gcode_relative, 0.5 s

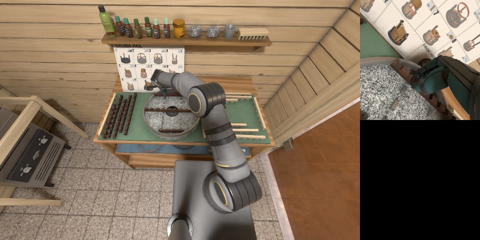R 585 274 91, -8 -5 -100, 100 0 -8, 8, tips 12 29 104, 20 49 105, 6 50 105. Base. Head 2 58. Camera 9 162 718, 52 2 -85, 3 -100 0

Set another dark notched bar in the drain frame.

G91 G1 X0.1 Y0.1 Z-14.6 A0.0 B0.0 C0.0 S0.0
